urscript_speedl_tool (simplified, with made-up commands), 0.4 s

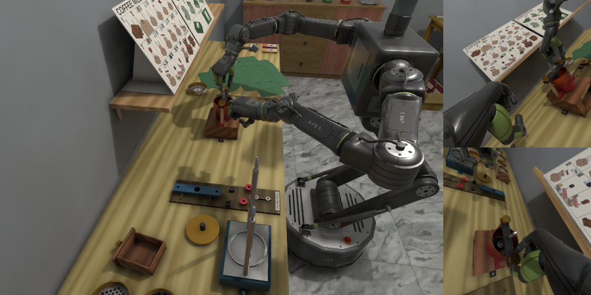R 16 574 1043, 5 100 3, -73 6 -68, 10, tips 15 29 124, 16 64 125, 7 44 71, -10 40 63, -21 39 57. L 47 542 765, -40 87 30, 70 50 -52, 12, tips 17 -27 106, 18 -66 108, 6 -44 74, -10 -40 66, -22 -39 60. Base. Camera 760, 0 66 75, 100 0 0

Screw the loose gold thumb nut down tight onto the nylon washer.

right: speedl(in_tool([0.000, -0.001, 0.001, 0.00, 0.00, 0.01]), a=5)
right: rq_move(255)
right: set_thumb([0.000, 0.006, -0.003])
right: set_index([0.000, -0.007, -0.004])
right: set_middle([0.000, 0.001, -0.012])
right: set_ring([0.000, 0.000, -0.008])
right: set_little([-0.001, 0.002, -0.007])
left: speedl(in_tool([0.000, 0.000, 0.000, 0.00, 0.00, 0.00]), a=5)
left: rq_move(221)
left: set_thumb([0.000, 0.000, 0.000])
left: set_index([0.000, 0.000, 0.000])
left: set_middle([0.000, 0.000, 0.000])
left: set_ring([0.000, 0.000, 0.000])
left: set_little([0.000, 0.000, 0.000])
set_base([0.000, 0.000, 0.000])
